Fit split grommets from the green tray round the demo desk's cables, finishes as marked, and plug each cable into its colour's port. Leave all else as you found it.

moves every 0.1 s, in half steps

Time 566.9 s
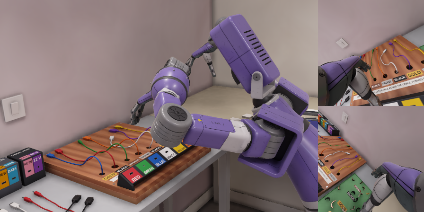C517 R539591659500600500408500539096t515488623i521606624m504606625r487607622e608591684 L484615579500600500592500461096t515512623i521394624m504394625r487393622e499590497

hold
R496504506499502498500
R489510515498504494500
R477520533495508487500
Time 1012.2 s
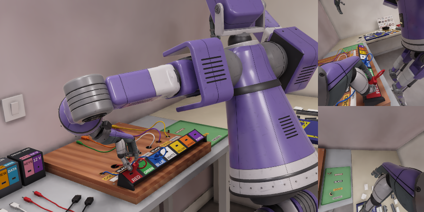C517 R563553692508588453480547586096t515488623i521606624m504606625r487607622e585527629 L469634531530593480441502419007t514468624i516438626m507455562r490456555e452558459

hold
hold
L501502502
L499506503497496499500
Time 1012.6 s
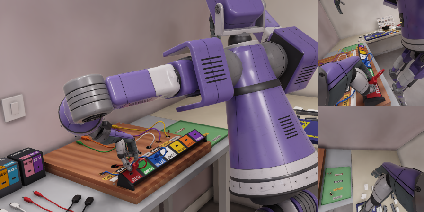C517 R563553692508588453480547586096t515488623i521606624m504606625r487607622e585527629 L469635532530593480441502419007t514468624i515438626m507455562r490456555e452558459

L497510503
L495510504499498498500
L495510504501502497500
L494510502505506496500
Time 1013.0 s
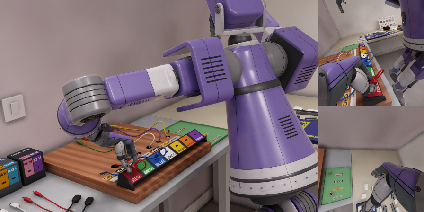C517 R563553692508588453480547586096t515488623i521606624m504606625r487607622e585527629 L468636532532593480442503419007t515468625i515438626m507455562r490456555e451559461

L494510500506508498500t502483495i503517494
L493512503506506498500t501480494i503520493
L493514503505504496500t501477492i503523491
L494514502505504496500t501474490i504526489
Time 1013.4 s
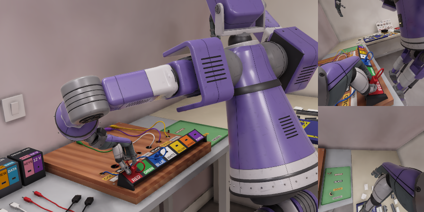C517 R563553692508588453480547586096t515488623i521606624m504606625r487607622e585527629 L467638533534592482438508422007t517468625i515438626m507455562r490456555e449560463

L494512502t502472489i506528488
L500500500500500500500t502470487i506531486
hold
L500502500
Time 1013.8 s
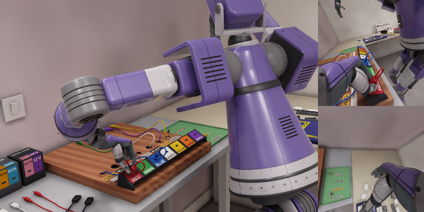C517 R563553692508588453480547586096t515488623i521606624m504606625r487607622e585527629 L467638533535592483438508422006t517467624i515438626m507455562r490456555e449560463

Lt502470487
hold
hold
L498506501
L498508501
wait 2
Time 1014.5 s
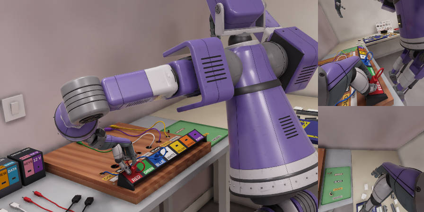C517 R563553691508588453480547586096t515488623i521606624m504606625r487607622e585527629 L467638533535592483438509422006t517467624i515438626m507455562r490456555e449560463

L500504500499496503500t501473489i505528488m500501501r500501501
L503502501496492506500t500487495i503515494m500502504r500502504
L503502501t498503499i500499499m500500506r500501507
Lt498508500i498493500m500501507r500502509
